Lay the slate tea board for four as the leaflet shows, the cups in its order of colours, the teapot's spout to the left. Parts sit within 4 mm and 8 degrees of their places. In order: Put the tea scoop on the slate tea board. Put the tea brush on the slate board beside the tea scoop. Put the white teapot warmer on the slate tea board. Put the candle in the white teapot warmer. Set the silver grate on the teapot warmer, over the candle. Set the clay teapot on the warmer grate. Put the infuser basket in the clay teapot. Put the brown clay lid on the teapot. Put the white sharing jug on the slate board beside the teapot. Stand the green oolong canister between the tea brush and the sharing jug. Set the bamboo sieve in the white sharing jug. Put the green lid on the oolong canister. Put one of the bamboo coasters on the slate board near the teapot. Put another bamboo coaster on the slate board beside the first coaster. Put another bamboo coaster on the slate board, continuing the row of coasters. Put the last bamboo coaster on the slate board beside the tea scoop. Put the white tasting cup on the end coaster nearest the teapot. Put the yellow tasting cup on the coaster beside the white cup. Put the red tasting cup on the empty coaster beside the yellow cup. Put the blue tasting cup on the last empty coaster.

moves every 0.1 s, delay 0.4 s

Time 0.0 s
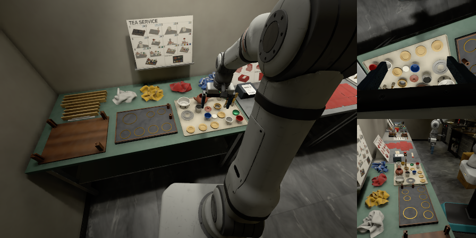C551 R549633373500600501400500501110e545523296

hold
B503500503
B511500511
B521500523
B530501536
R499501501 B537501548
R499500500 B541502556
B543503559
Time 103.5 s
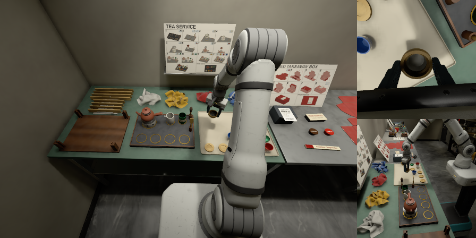C551 R554672397500600500414500551056e551546334

R447494504
R446494505
R446496505
R447499505
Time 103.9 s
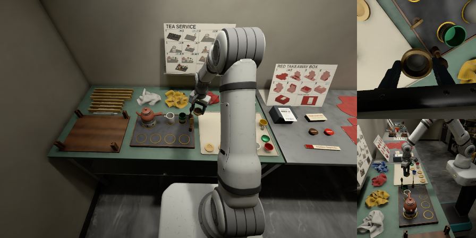C551 R531669399501600500414501551056e538546333

R450506505
R455513504
R470518503
R485519501
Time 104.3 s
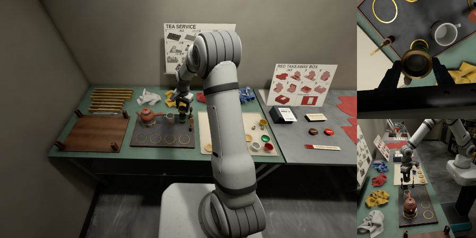C551 R510667401501600499414501551056e526548333

R495512500
hold
hold
hold
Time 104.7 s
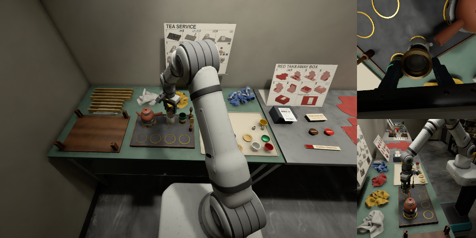C551 R491673402501600499414501551056e517554336

hold
R501504500
R502509500
R501512500
R500513500
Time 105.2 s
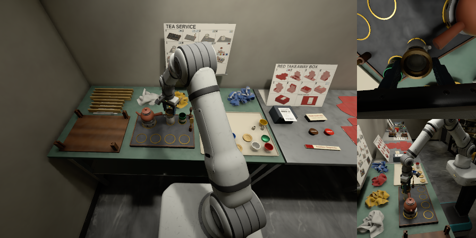C551 R490675402500600500414500551056e515556337

R500510500501500501500
R500507500
R500503499
R500502499500500500512
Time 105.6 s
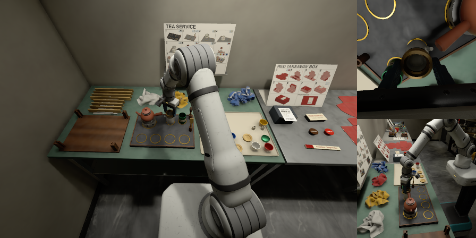C551 R490679402500600499414500551056e515558338

R500500500
hold
hold
hold
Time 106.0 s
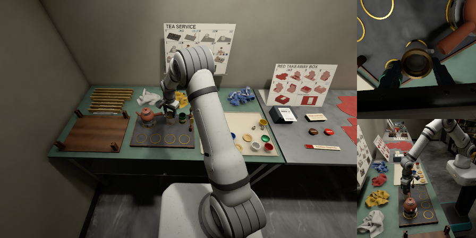C551 R490682402499600500414499551056e515559340

hold
R501487500500501500500
R503472499500502500493
R512461497500503500500
R522459495500504500500
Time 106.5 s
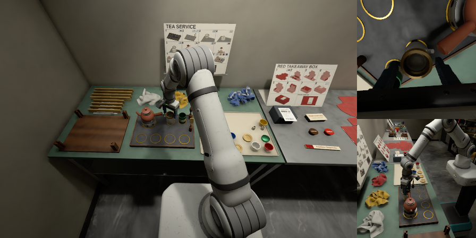C551 R490682402499600500414499551068e515559340

R535467492499504500500
R545478490499503499500
R550489490500503499500
R551497489500504500500
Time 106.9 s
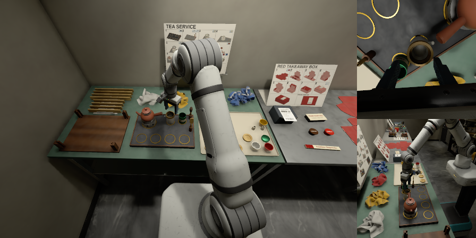C551 R494670402499600500416499554061e517553336

R552503488500504500500
R552506489500504500500
R551508489499503499500
R551508489499503499500
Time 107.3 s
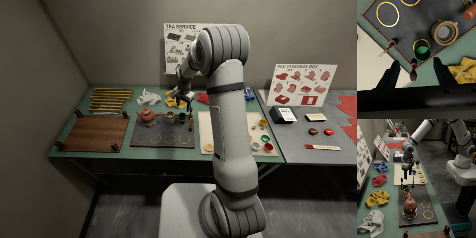C551 R514662398500600500419500559061e528544329

R551509489500504499500
R551509488500504500500
R551509489500503500500
R552509489500503499500
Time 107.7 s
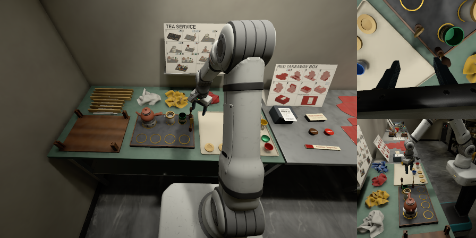C551 R536664393500600500422500563061e539541327

R552509489500504499500
R551509489500504500500
R551509489500504500500
R551510489500504499500
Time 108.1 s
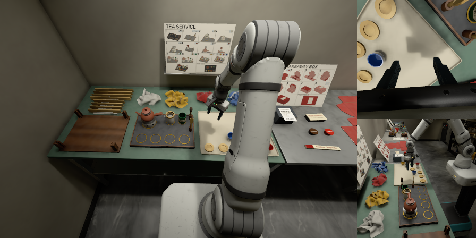C551 R559669389499600500426500567061e550541327

R551509489500503499500
R551509489500503499500
R551509489500504499500
R551510489500504500500
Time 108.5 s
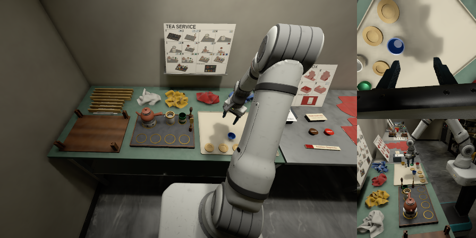C551 R582673384499600500430499572061e563543327

R551511489500503500500
R551512489500503499500
R550513489500504499500
R548516489500504499500
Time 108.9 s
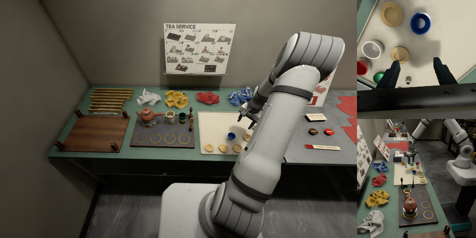C551 R605677379500600500434500575061e575547327

R545521490500504499500
R540525492500504500500
R527525495500503500500
R513522497500503499500
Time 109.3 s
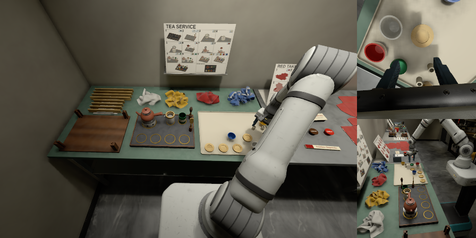C551 R627682375500600500438500579061e589553326

R504512499
R501503500
hold
hold
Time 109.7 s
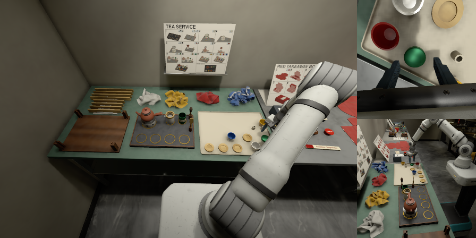C551 R641693372499600500442500582061e600564326

R499510500
R499519500
R500517500
R500508500
R500502499
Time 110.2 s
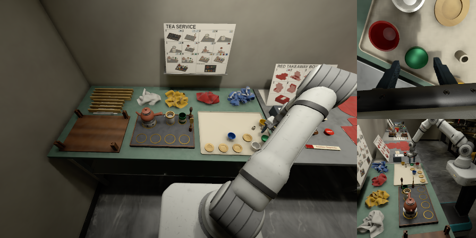C551 R642695372500600500444500583061e601566327

hold
hold
R500500500500500500477
hold
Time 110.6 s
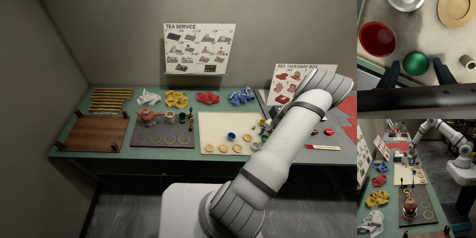C551 R642701372500600500443500582061e603570329

hold
hold
hold
hold
hold
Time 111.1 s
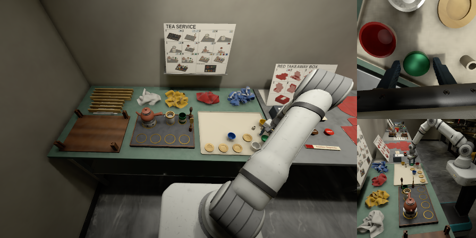C551 R642702372500600500443500583055e603570329

hold
R499487500
R495473501
R485462504
R473460507
R462466510
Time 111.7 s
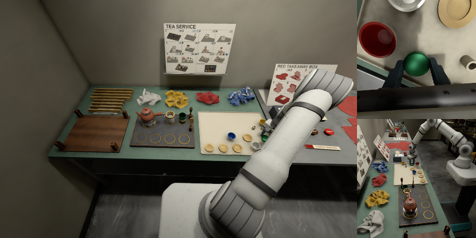C551 R642702372500600500443500582047e603570329

R454474512500501501500
R450481513
R449485513
R448489513
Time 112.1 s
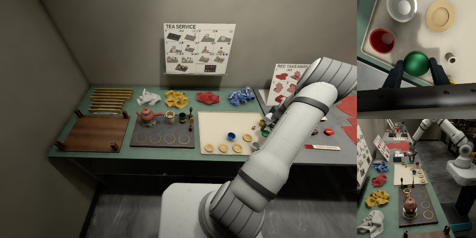C551 R636687373501600500444500583047e596559326

R447491513
R447491514
R448491514
R448491514
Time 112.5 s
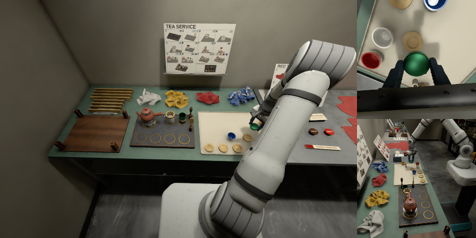C551 R614678379500600500444500583047e582550326

R448491514
R447492514
R447492513
R447491514
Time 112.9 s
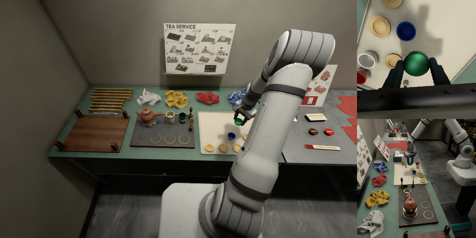C551 R594674384500600500444500583047e569545328

R448491514
R448492514
R447492514
R447493514
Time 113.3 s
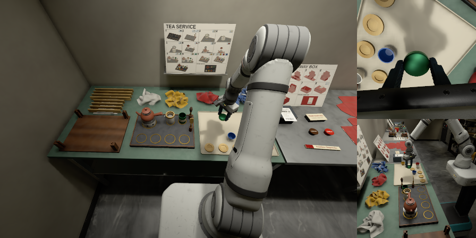C551 R571671390500600500444500583047e556543329

R447495514
R447499514
R449505513
R455516512
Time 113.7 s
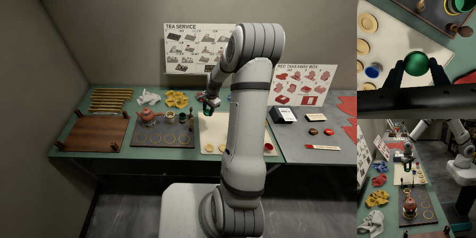C551 R544667396500600500444500583047e544543330

R463526509
R478528506
R491524503
R498514500
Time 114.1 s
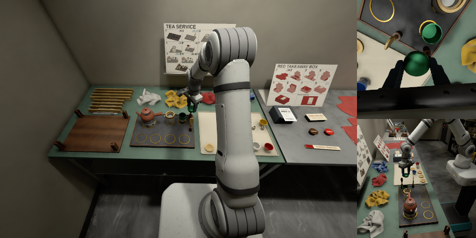C551 R524666401500600500444500583047e532547333

hold
hold
hold
R501505500
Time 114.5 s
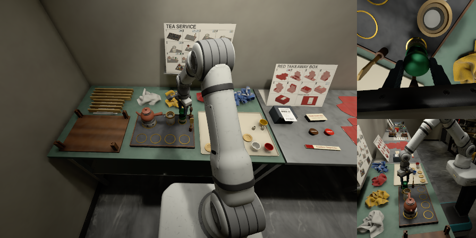C551 R511676404500600500444500583047e526555339

R501510500
R501512500500499499500
R501510500
R500506499500500500500
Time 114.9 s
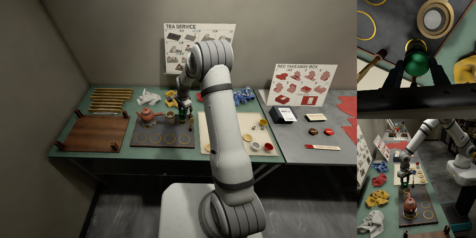C551 R510679405499600500444499583047e526555340

R500503499500500500512
R500501500
hold
hold
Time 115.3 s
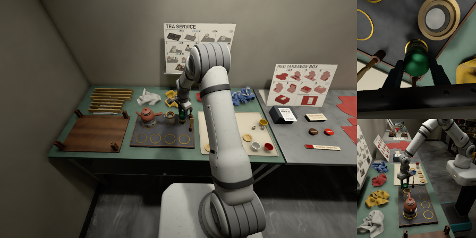C551 R510683405500600500443500583047e525558342

hold
hold
R500485500500499500500
R502470499500497500512
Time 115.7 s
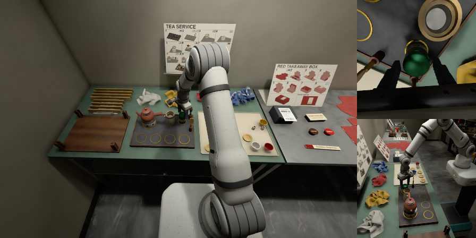C551 R510684405500600500443500583059e525558342

R507459496500495500500
R514457493499493500500
R524469489499493500500
R533486484500494500500
R539503479500494500500
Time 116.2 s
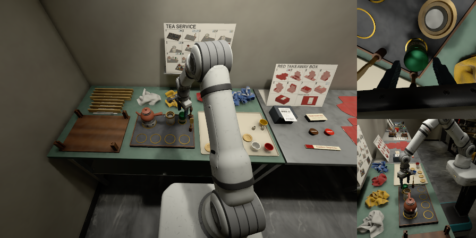C551 R511678404500600500442500581059e526555339

R542516474500493500500
R540523470500493500500
R536524467499494500500
R531524463499494500500
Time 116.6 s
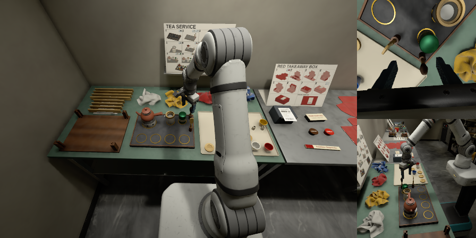C551 R521665400500600500434500575071e532545331

R526524459500493500500
R521524455500493500500
R517524454500494499500
R514526455500494499500
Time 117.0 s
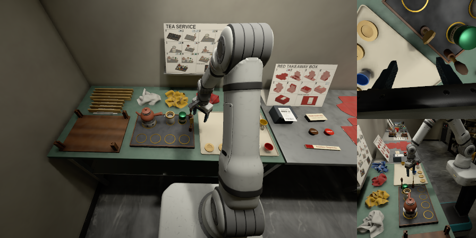C551 R536672389500600500428500569071e541543330

R511528459500493500500
R507526471500493500500
R504522484499494500500
R501513494
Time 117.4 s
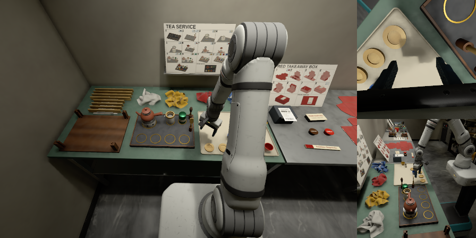C551 R548685369500600500420500560071e546542329

R500504498500499500500
hold
R500499500
hold
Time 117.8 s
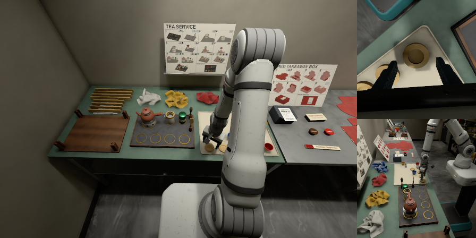C551 R552696356500600500415500552071e550547335

hold
R500509501
R500518502
R500516502
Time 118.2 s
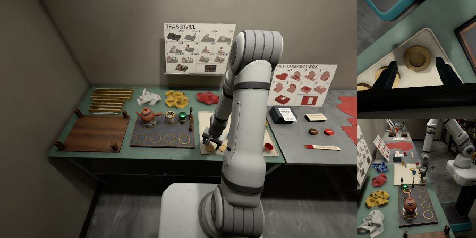C551 R552697355500600500414500551071e550548335

R500508501
R500503499
hold
hold
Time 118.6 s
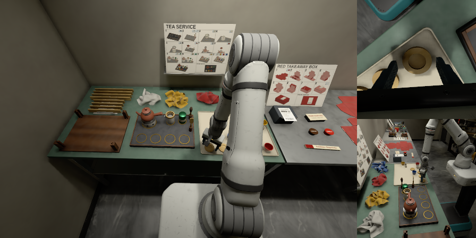C551 R552701356500600499414500551071e550551338

R500499500500499499477
hold
R500500500500500500500
hold
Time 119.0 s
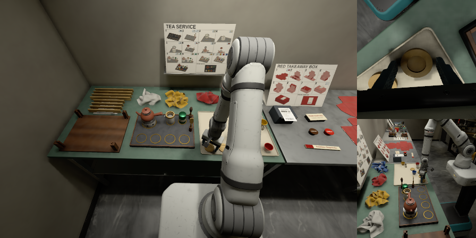C551 R552703356500600500414500551071e550553340

hold
hold
hold
hold
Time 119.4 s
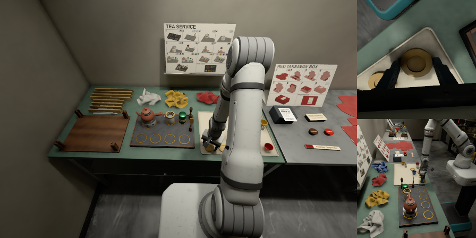C551 R552703356500600499414501551058e550553340

R498488500
R493476501
R480472502
R466476505
R455483507500500500500
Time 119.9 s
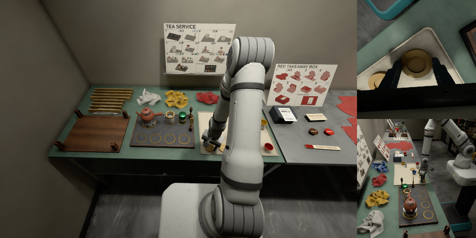C551 R552703356500600499414500551056e550553340

R450490507
R448496507
R447498508
R446500508
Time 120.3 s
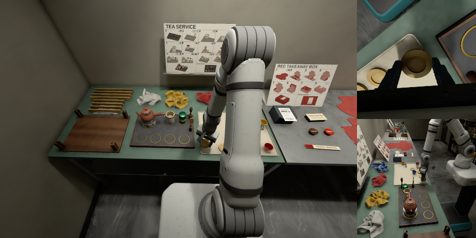C551 R541692357501600500414501551056e543545332

R446500507
R447500507
R447500508
R447500508
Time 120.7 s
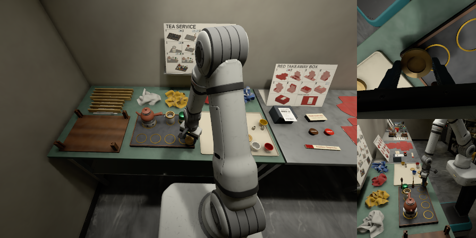C551 R518690360501600500414501551056e528544329

R447500508
R447500507
R447500507
R447501508
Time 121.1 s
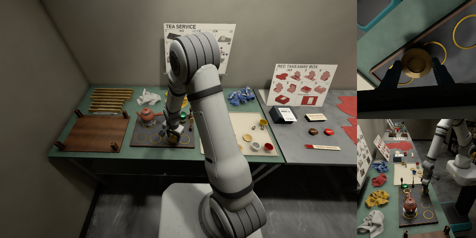C551 R494690363501600500414501551056e513547328

R447502508
R449505507
R453508506501500500500
R465512505
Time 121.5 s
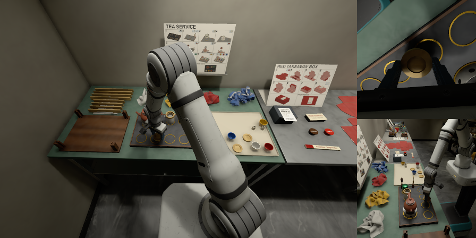C551 R471690366500600500414501551056e501552326

R479514503
R492510502
R498503501
hold
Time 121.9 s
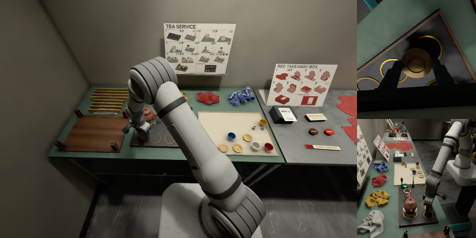C551 R451692369501600500414501551056e489561325

hold
R501504499500500501500
R501508499
R500508499
R499506500
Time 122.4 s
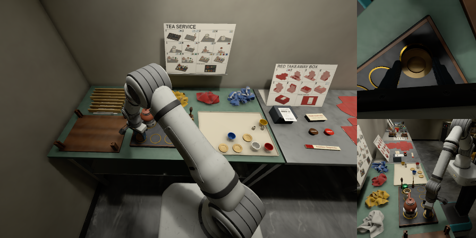C551 R445696370500600500414500551056e485566326

R500503500
R500501500500500500512
hold
hold
